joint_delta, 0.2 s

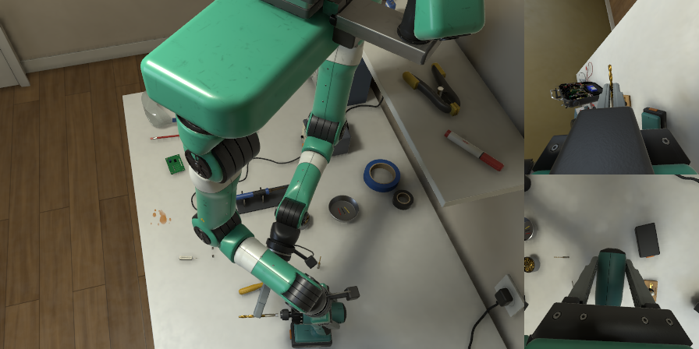R joints 6 -14 112 -158 88 -42, 243 -136 164, 20 35 -91, 61 -78 -17, 49. L joints -78 -2 82 -1 -26 -74, 97 -238 172, 18 -79 -58, -39 49 -78, 5. Torso joints 605. Base. Camera 361 -586 1346, -34 47 -82, 81 58 0

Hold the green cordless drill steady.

R501501499501501499490 L507497503511500486495 B500500500
